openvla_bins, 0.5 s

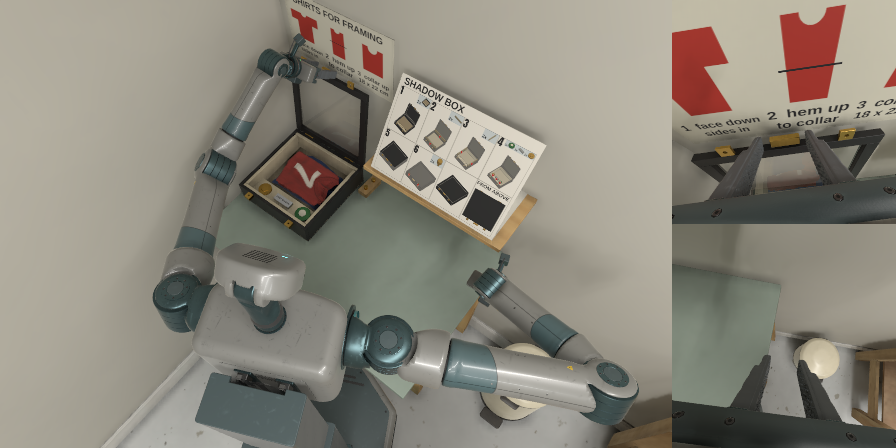R 466 212 1455, 30 22 93, 78 50 -37, 42. L -39 -499 1576, 53 -21 82, 77 52 -37, 66. Base. Camera 1565, -9 -49 -87

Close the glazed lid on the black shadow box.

128 128 128 128 128 128 84 132 127 134 128 128 128 132 128 128 128
